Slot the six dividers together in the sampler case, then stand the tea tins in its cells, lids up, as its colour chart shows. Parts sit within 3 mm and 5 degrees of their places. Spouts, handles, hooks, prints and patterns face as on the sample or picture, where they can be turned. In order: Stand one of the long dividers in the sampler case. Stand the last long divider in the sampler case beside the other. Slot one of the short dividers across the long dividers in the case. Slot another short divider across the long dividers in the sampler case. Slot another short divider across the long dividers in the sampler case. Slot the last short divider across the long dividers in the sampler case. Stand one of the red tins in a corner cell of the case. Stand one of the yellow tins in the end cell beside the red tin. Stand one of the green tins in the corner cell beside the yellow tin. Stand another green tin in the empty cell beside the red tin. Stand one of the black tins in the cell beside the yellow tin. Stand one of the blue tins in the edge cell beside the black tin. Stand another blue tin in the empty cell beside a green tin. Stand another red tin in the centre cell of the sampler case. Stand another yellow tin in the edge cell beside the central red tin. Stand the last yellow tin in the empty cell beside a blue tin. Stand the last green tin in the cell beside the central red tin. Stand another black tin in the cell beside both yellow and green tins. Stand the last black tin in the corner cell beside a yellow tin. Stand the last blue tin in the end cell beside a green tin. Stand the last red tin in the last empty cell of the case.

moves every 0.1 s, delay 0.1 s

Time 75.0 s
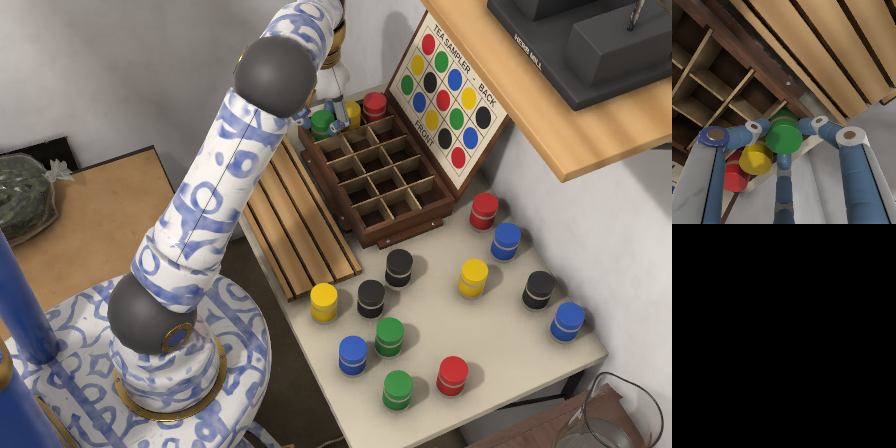C556 R494785498501600502435499576038t500474646i523513646m477514646e481687422

Rt500498500i501501500m499501500
Rt500496500i503502500m497502500
hold
Rm497501500
R499498499t500498500i502501500
R499491499
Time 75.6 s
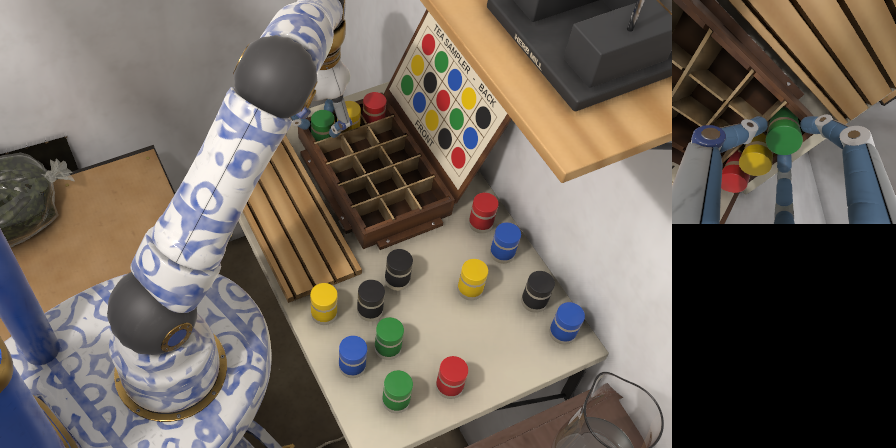C556 R494785498501600502435499576045t500470646i526515646m473516646e481687422

R499483497t500498501i501501501
R502478486
R506478472500501500500m499500500
R510485457500502500500
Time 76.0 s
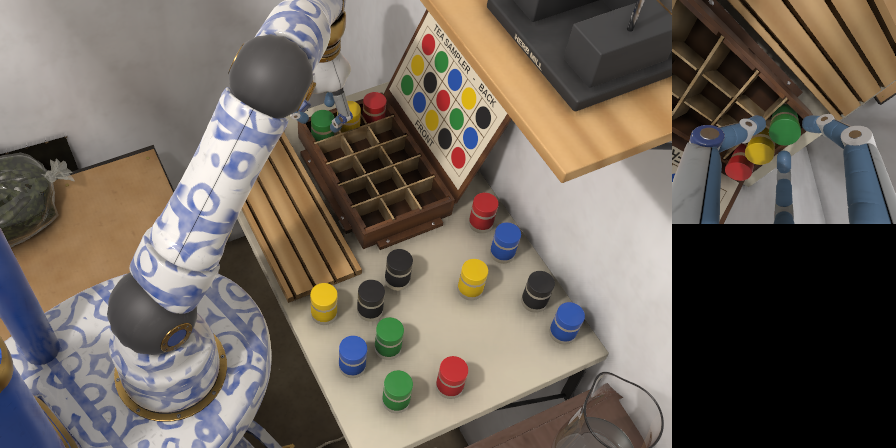C556 R494780496501600502435499576049t500468647i528517647m472516646e479684418

R513494447500503501500
R514499443500504501500
R514500441499505500500
R513500442499505500500
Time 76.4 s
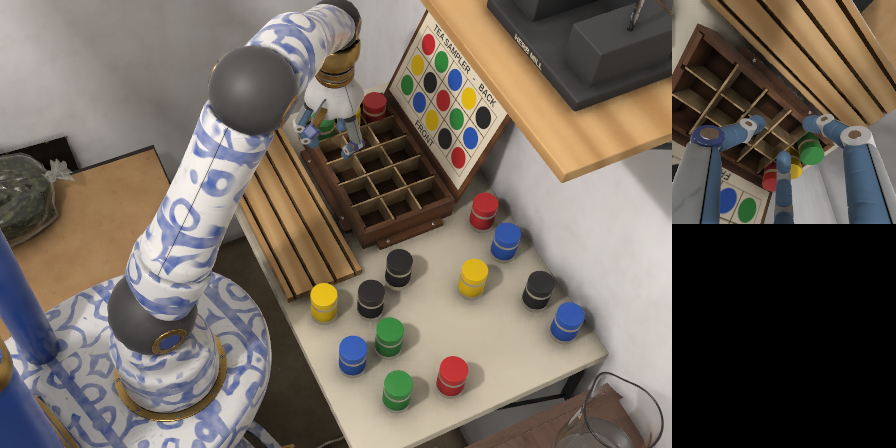C556 R500776476500600503438498578049t500467647i528517647m472516646e475675403

R513501442499505501500
R514501442499504501500
R514501443499504500500
R513500442499505500500
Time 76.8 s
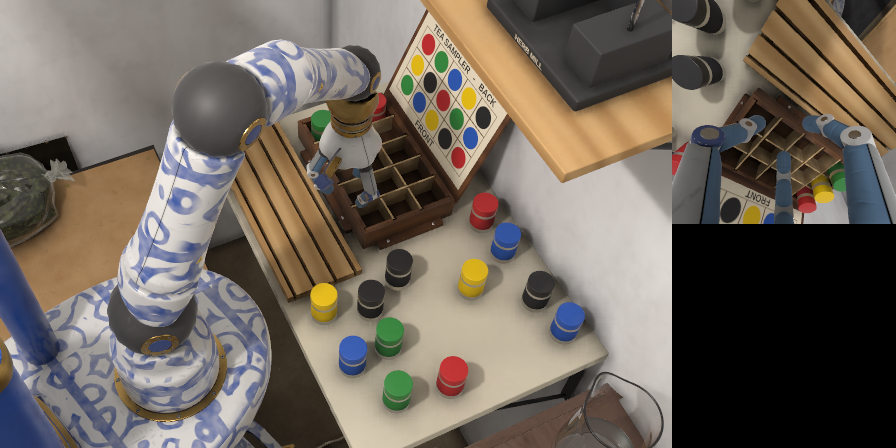C556 R507776452500600502443499582049t500467647i528517647m472516646e468669391

R513500442499505500500
R513501442499504500500
R513501442499504500500
R513501442499505500500
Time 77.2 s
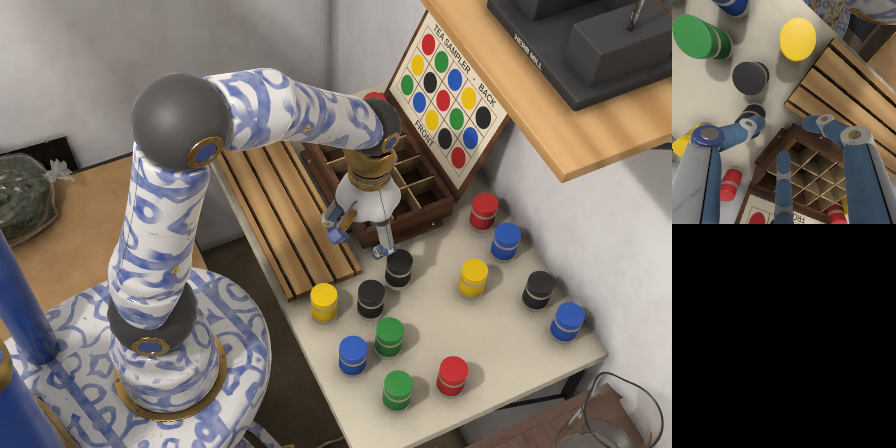C556 R513777429501600502449499586049t500467647i528517647m472516646e459666384

R513501443499505500500
R513504447499504500500
R511508453499503501500
R507511468
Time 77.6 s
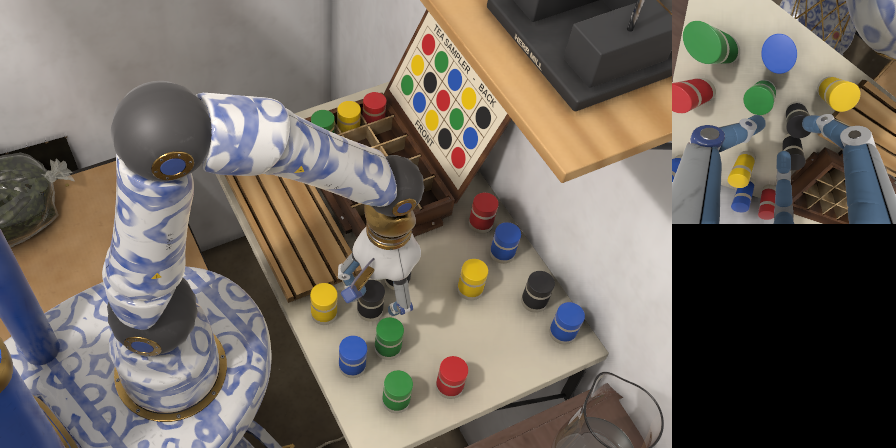C556 R520777406501600501455499589049t500467647i528517647m472516646e457665380

R503512483
R500508494499500499500
hold
hold
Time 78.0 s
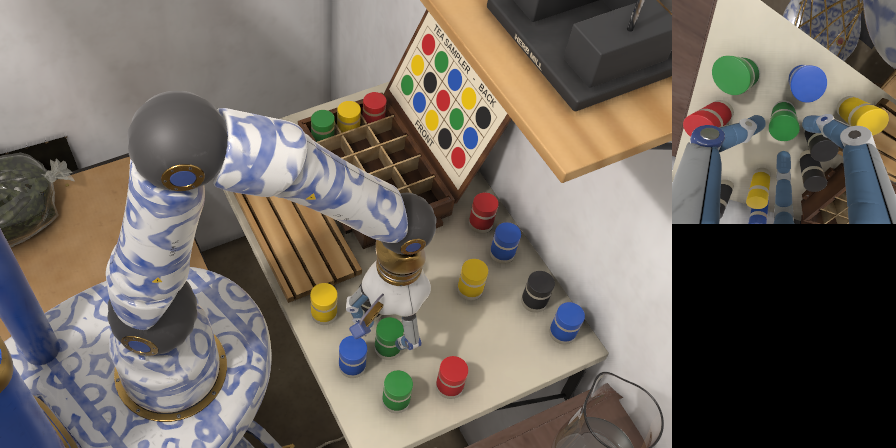C556 R522782397500600501456499590049t500467647i528517647m472516646e460666378

hold
R499509500
R498516500t500503500i497498500m502499500
R498516499t500506500i496497500m504498500
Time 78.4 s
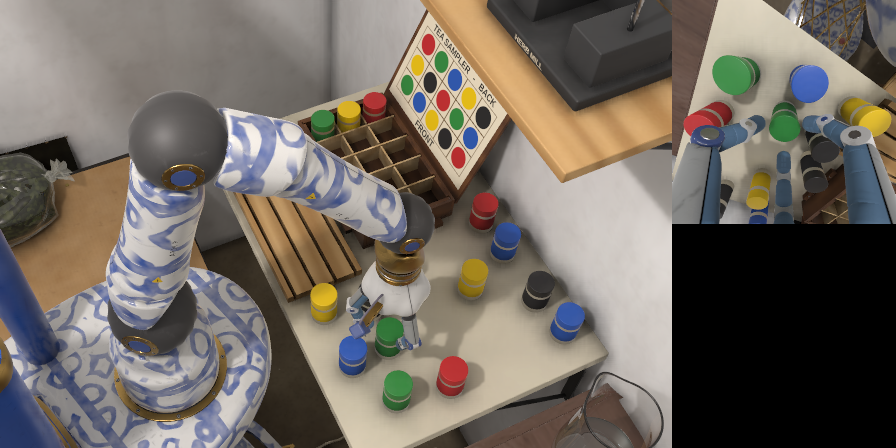C556 R522783397500600500456500590049t500467647i528517647m472516646e461666378

R498510499i496497500
R499504499t500506500i495497500m504498500
Rt500506500i495497500m504498500
R499500499t500501500i498499500m501500500
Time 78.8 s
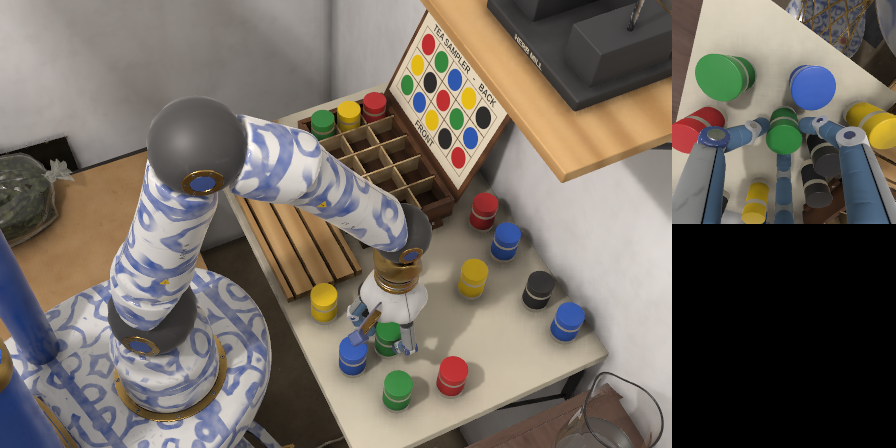C556 R522788397500600500456500590039t500474647i524514647m475514646e465667378

Rt500508496i490494495m510494496
Rt500516492i480488489m520488490
R499499499t500522489i473484483m527484484
R499494499i474485485m526485485
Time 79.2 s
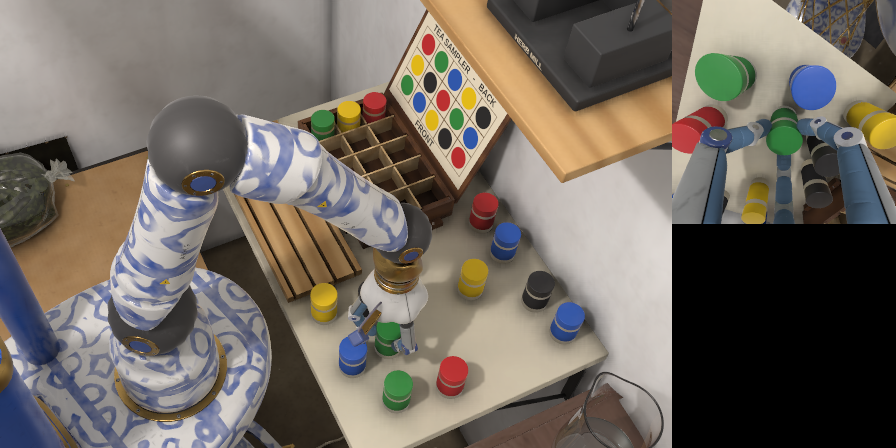C556 R522788397500600500456500590034t500476646i521513646m477513646e465667378

R499487499i475485485
R499473499
R500461502500499500500t500520491
R500460514500497500500
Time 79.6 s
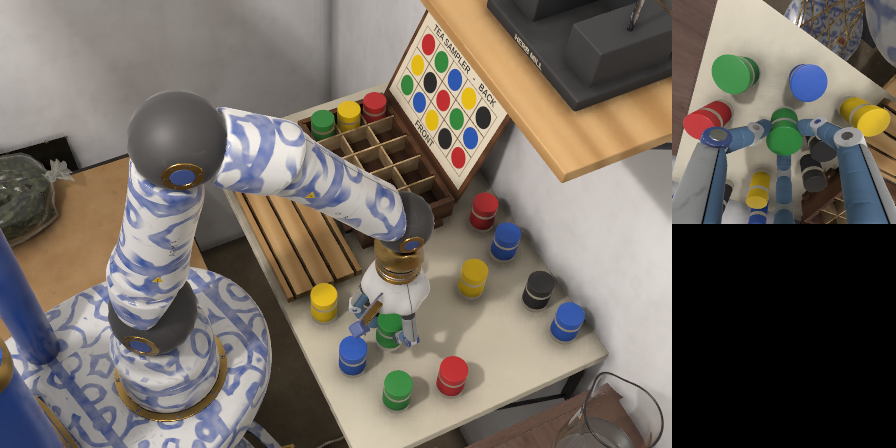C556 R522779397501600500456500590034t500477646i521513646m477513646e460665378

R500468528500496500500
R500482542500496500500
R500494550500496500500
R500501554500496501500
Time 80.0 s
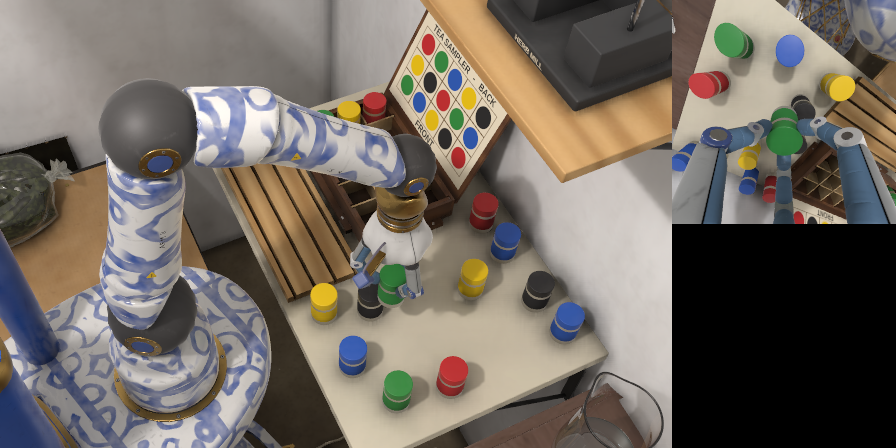C556 R522768411501600500451501587034t500476646i521512646m477513646e453664381

R500503555501496500500e540510507
R500503555501496500500
R500502554501496500500
R500502554501496500500
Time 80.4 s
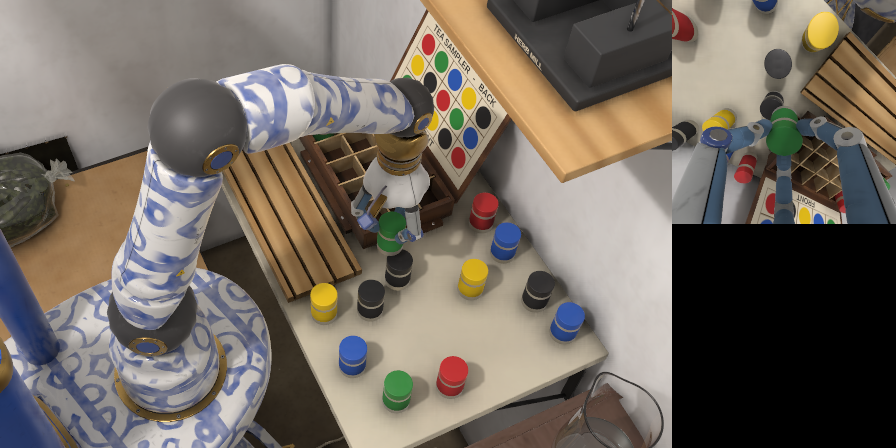C556 R522769434500600499446501584034t500476646i521512646m477513646e464667384

R500502554501496500500
R500503554501496500500
R500503554501496500500
R500503554501496499500
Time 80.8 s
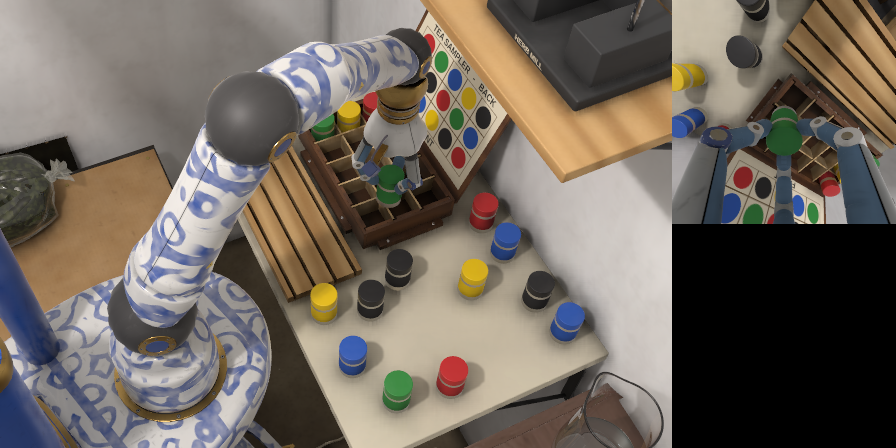C556 R522770458499600499442500581034t500477646i521512646m477513646e477672392

R500502554501496499500
R500502554501496499500
R500503554501497500500
R500504550501497500500
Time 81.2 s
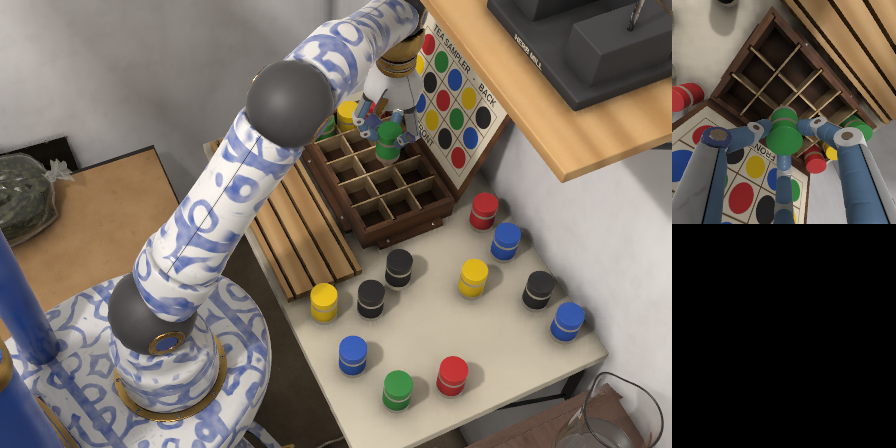C556 R522770481500600499437500578034t500477646i521512646m477513646e486682406

R500506542502497499500
R500507528
R499508515
R499506505
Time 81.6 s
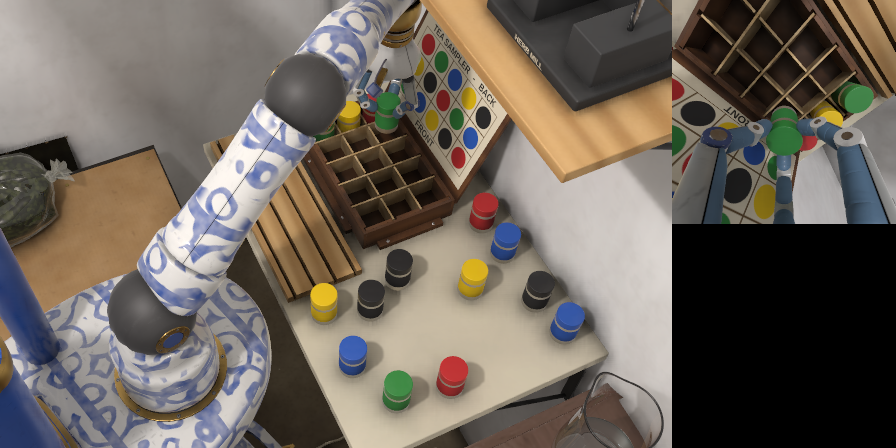C556 R522773497500600500435500576034t500477646i521512646m477513646e489692420

R499503500500500500500
hold
hold
R500504497502500499500
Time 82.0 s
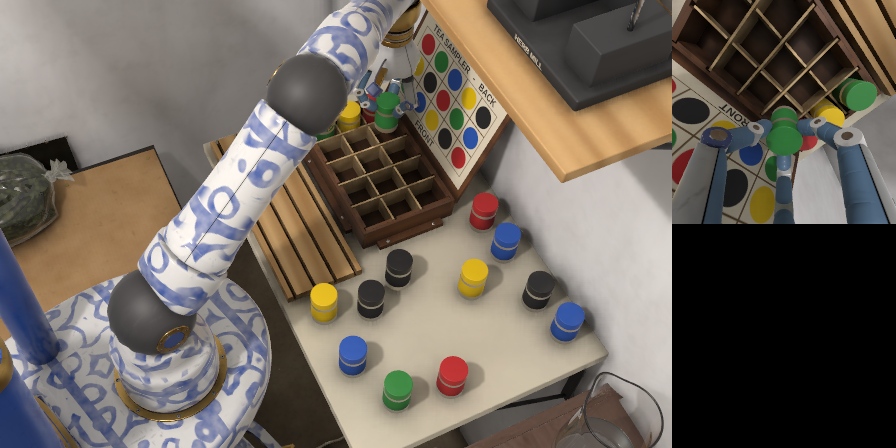C556 R522774498500600500435500576034t500477646i521512646m477513646e490694421

R500510496
R499518497502499499500
R499524498
R499521498
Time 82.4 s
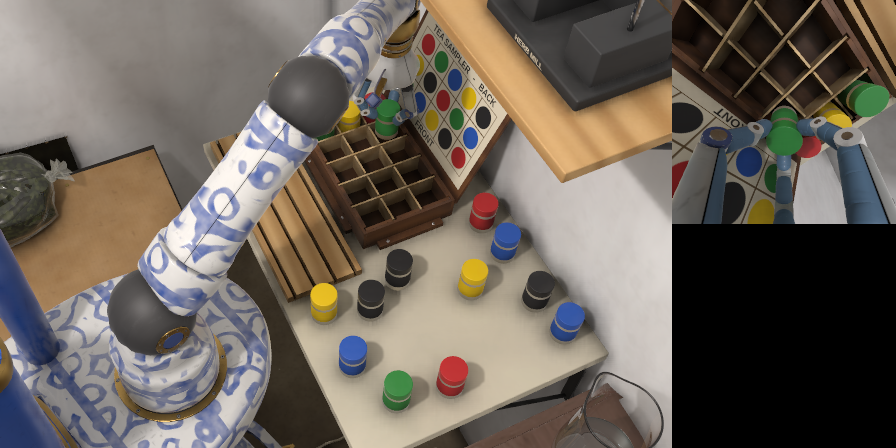C556 R522779497501600502434499575034t500477646i521512646m477513646e490693420

R499515498t500515494i481489491m521489490
R499508499t500505498i493496497m507496497
R499505499t500499500i501500500m499500500
Rt500499500i501501500m499501500
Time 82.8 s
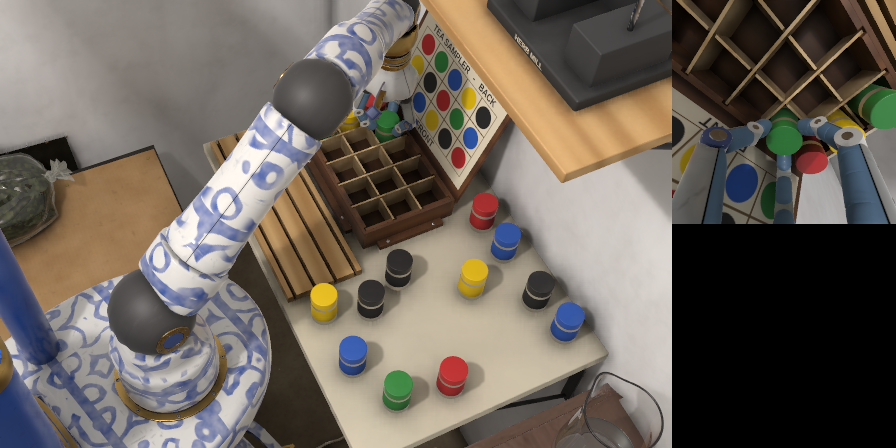C556 R522785497501600502434499575035t500476646i522513646m476514646e491695421

Rt500499500i501501500m499501500
Rt500498500i501501500m499501500
Rt500494500i504502500m496502500
Ri504502500m496502500
Rt500496500i504502500m498501500
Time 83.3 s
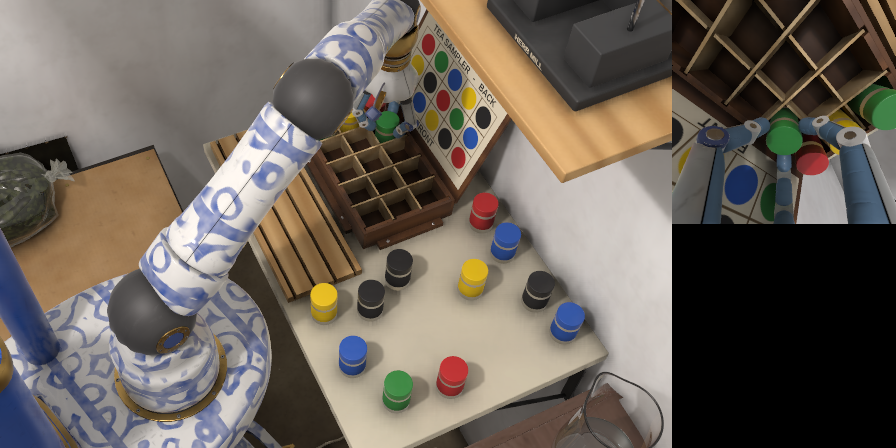C556 R522785497501600503434499575042t500472646i524514646m474515646e492695421

hold
R499493499t500499500
R499486497
R499479489
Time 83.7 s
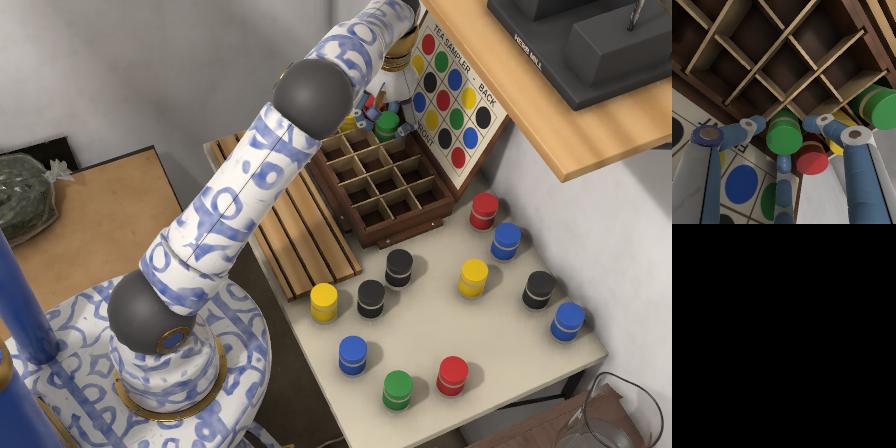C556 R522784497501600502434499575049t500468646i528516646m471516646e491695421

R499477479
R499483464500500499500
R500493452
R500498445501500498500
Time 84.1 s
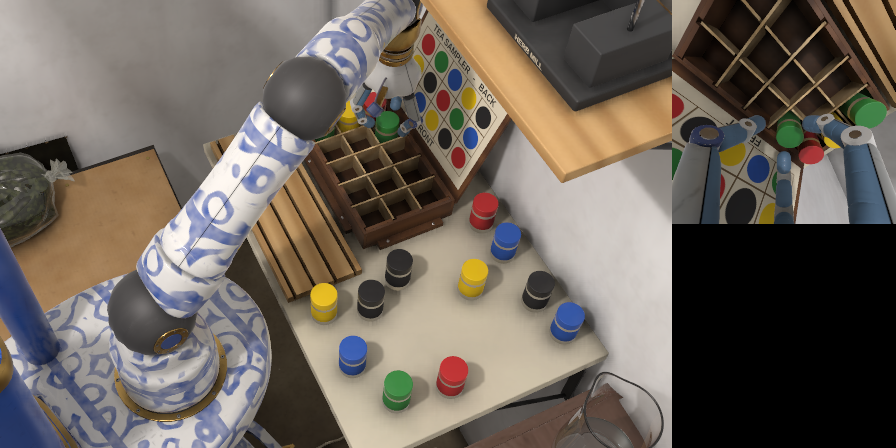C556 R522776489502600503434499575049t500468646i528517646m471516646e489688414

R500500445501500498500
R500501445501500498500
R500501446500500498500
R500501445500500498500
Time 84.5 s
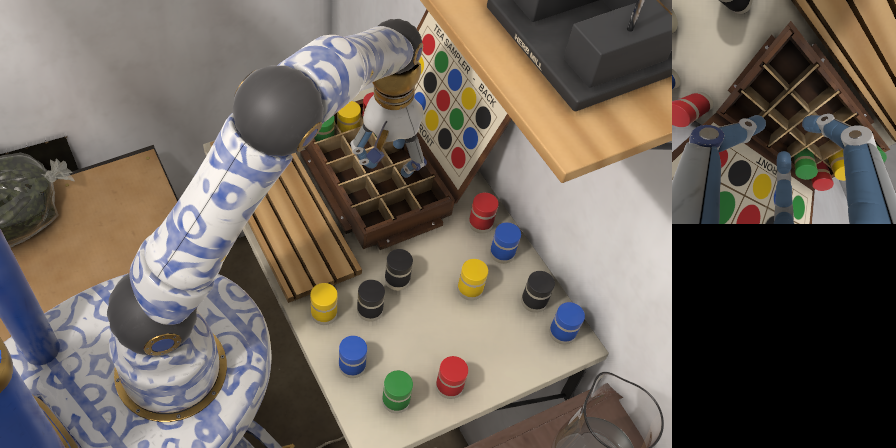C556 R523776467505600505434500575049t500468646i528517646m471516646e482677398

R500500446500500498500
R500501445500500498500
R500501447500500498500
R500504451500500498500
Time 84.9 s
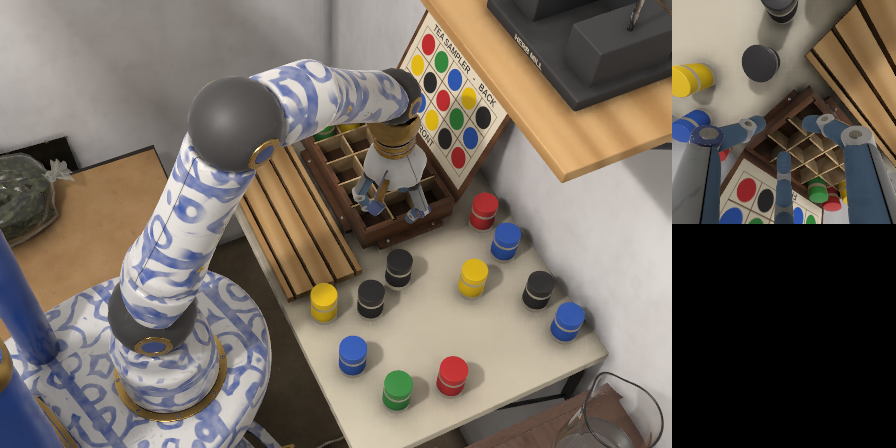C556 R525777445509599506434502575049t500468646i528517646m471516646e472670387

R499506458500500498500
R499509472
R499509485500500500500
R499506494
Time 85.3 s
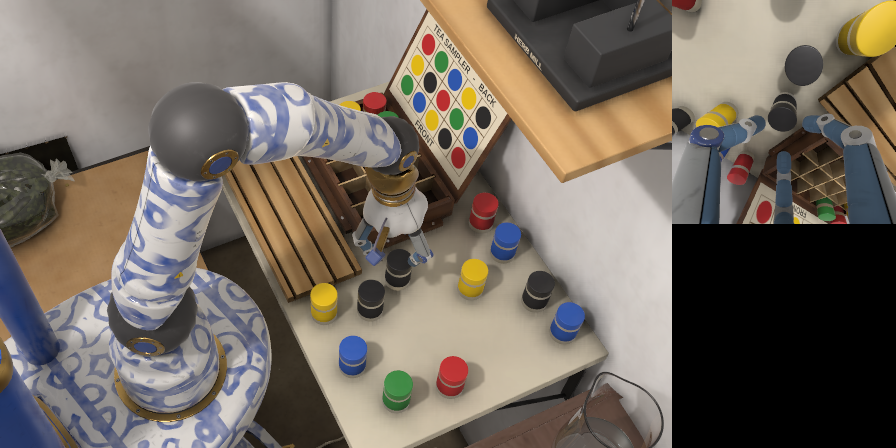C556 R525779428512599506434503575049t500468646i528517646m471516646e465667382

hold
hold
R499500500
R499502500
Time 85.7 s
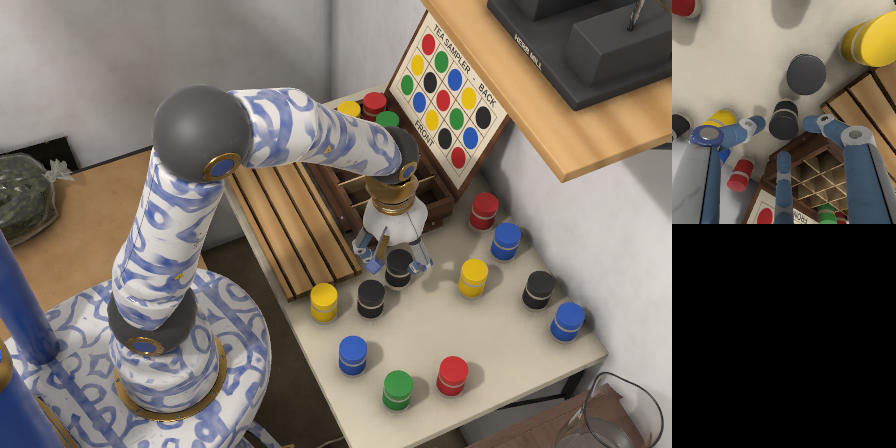C556 R525781427511599506434503575049t500468646i528517646m471516646e465667382

R500511500
R501519500500501500500t500502500i498499500m502499500
R501518500t500504500i496497500m504498500
R500511500t500504500
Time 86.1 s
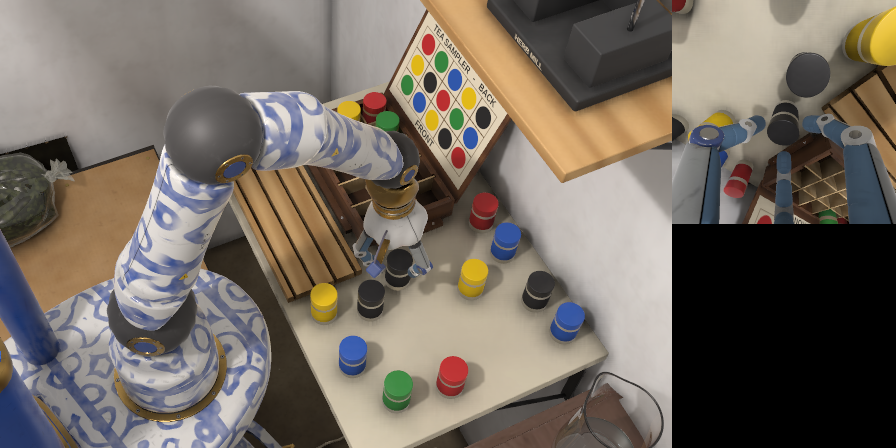C556 R526785427511599506435503576049t500468646i528516646m472516646e469668383

R499504499t500504500i496497500m504498500
Rt500504500i496498500m504498500
Rt500504500i496498500m504498500
R499500499t500501500i499499500m501499500
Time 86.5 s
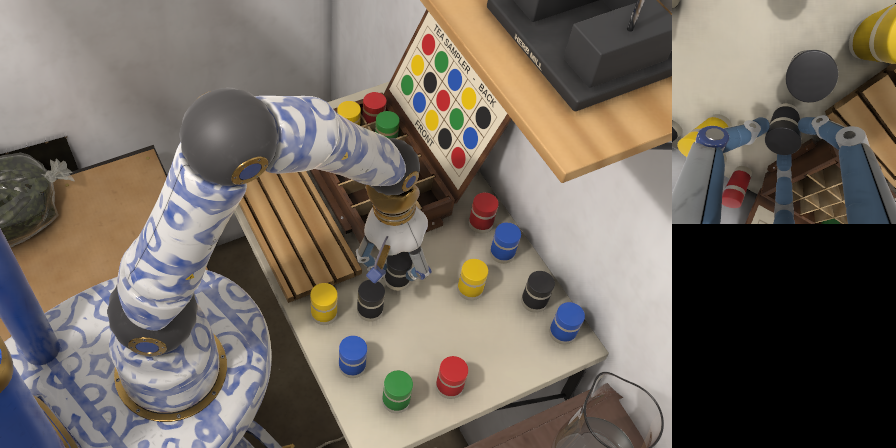C556 R526788427511599506435503576038t500473647i523513647m476514647e472669383

Rt500508497i489494495m511493495
R499499499t500516493i479488489m520488489
R499495499t500521490i474485485m526485485
R499488499
R499475502
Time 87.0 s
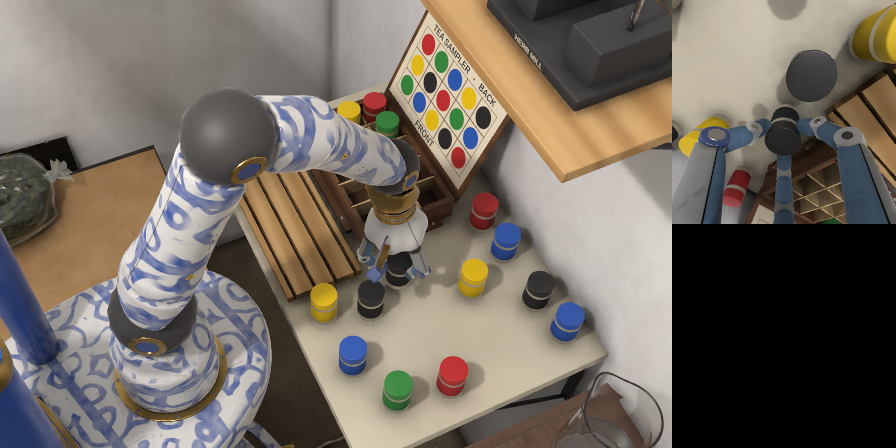C556 R526787427511599506435503576034t500475646i521512646m478513646e471669383

R497465508
R494468522
R491478537
R490489546e524509512
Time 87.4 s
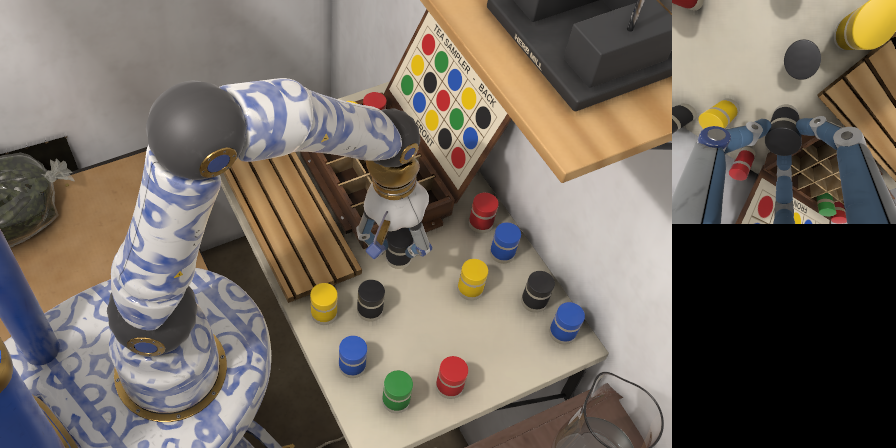C556 R525775432512599506435503576034t500475646i521512646m478513646e464667383

R488496549
R488499550
R487499551
R488499551
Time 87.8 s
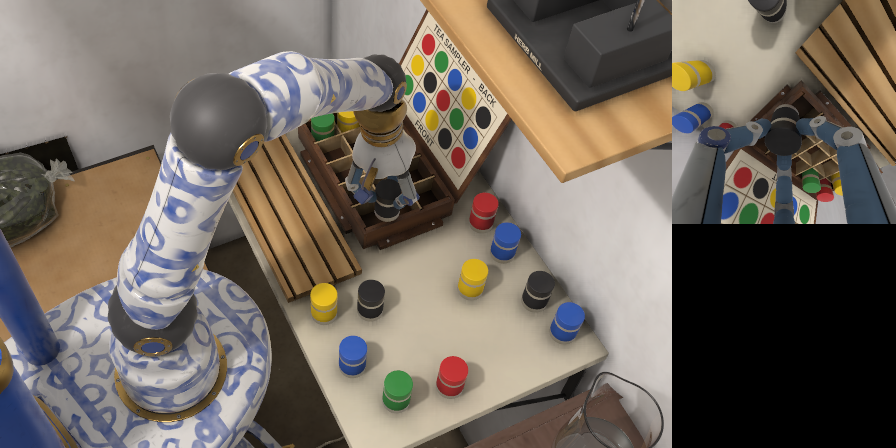C556 R520772452511599505435503576034t500475646i521512646m478513646e470669389

R488499550
R488500550
R487500550
R488501546
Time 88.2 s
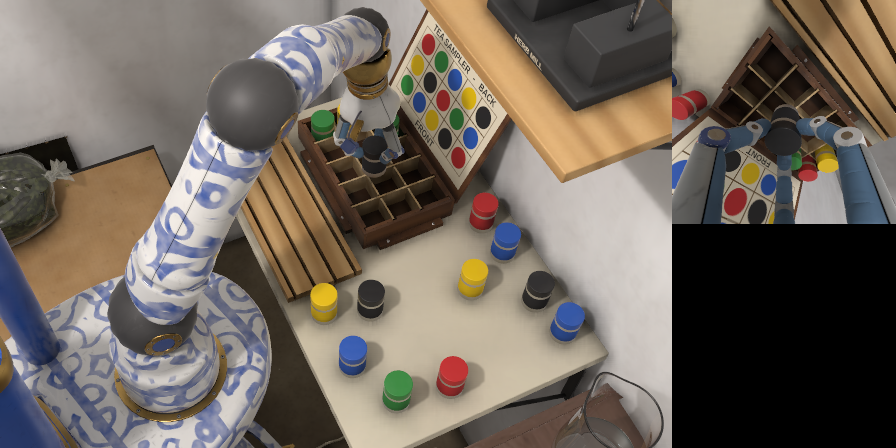C556 R515772474511599505435503576034t500475646i521512646m478513646e477675400

R490503539
R493506527
R496507514
R498504504
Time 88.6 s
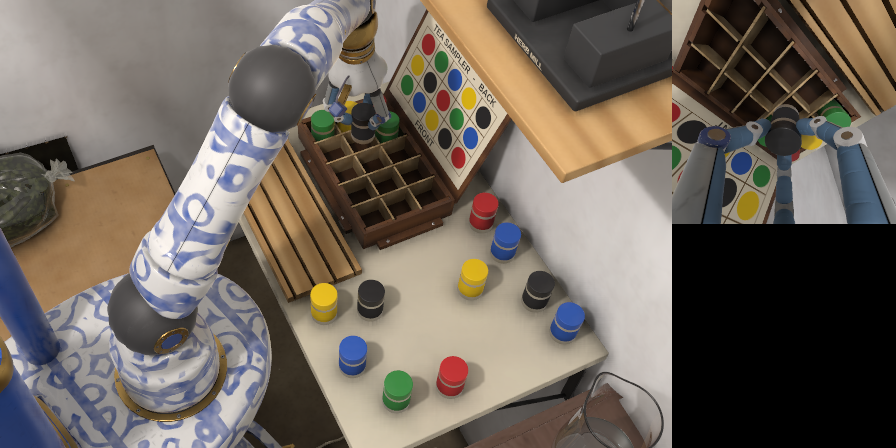C556 R511773491511599505435503576034t500475646i521512646m478513646e481681412

R499501500
hold
hold
R499505498500500501500
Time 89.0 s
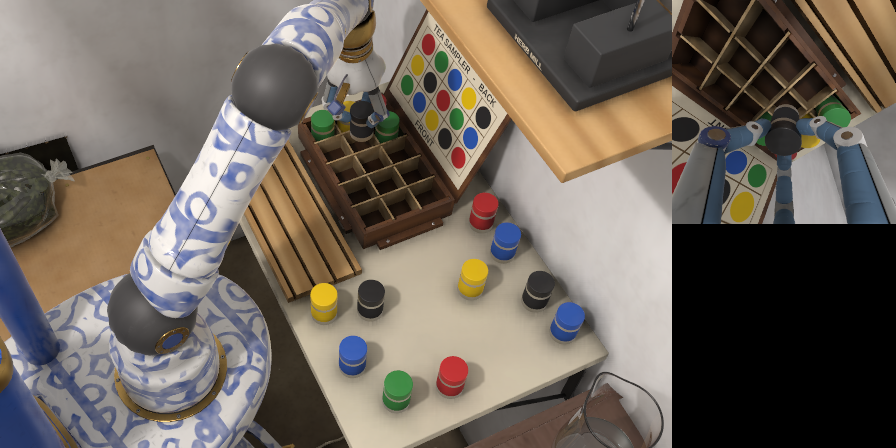C556 R510774492511599506435503576034t500475646i521512646m478513646e481682413

R499512499499500502500
R499520499
R499525499i474487485m524485486
R498522498
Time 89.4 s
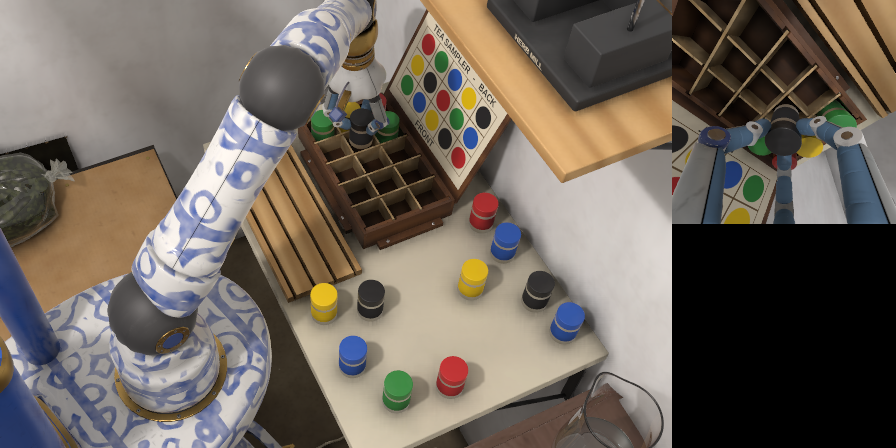C556 R510780492509599505435502576034t500475646i521512646m478513646e483684414

R498515499t500515494i480490490m519488491
R499508499t500505498i493496497m507496497
R499505498t500499500i501500500m500501500
Rt500499500i501500500m500501500
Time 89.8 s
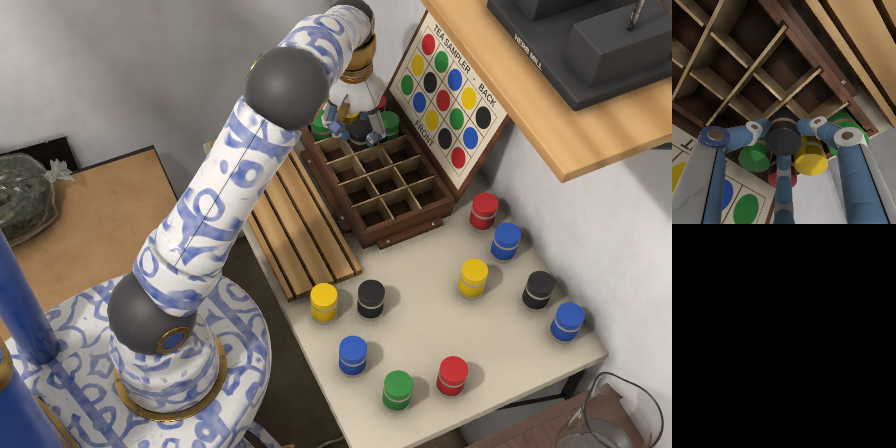C556 R510786492509599505435502576036t500474646i522513646m477513646e484686416

Rt500498500i502500500m499501500
R500501499t500498500i502501500m499501500
Rt500496500i503502500m497502500
Rt500497500
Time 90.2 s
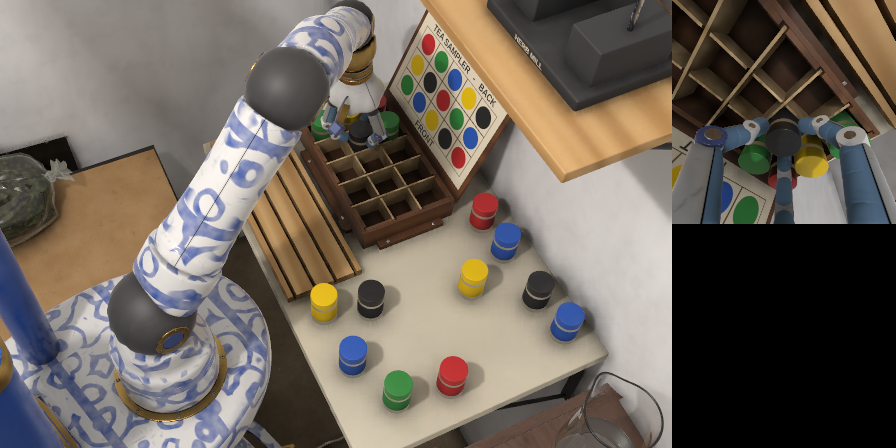C556 R510786492509599505435502576041t500472646i524513646m475515646e484686416

Ri503502500m498501500
R499495499t500499500
R499487499t500498500i502501500m499500500
R503479493
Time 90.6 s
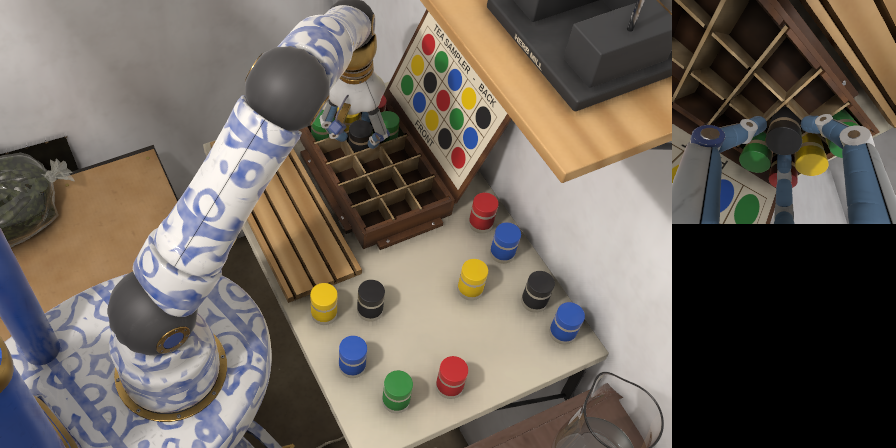C556 R510785492509599505435502576047t500469646i527515646m473516646e484686416

R512477483
R521481471
R530490461
R534497455
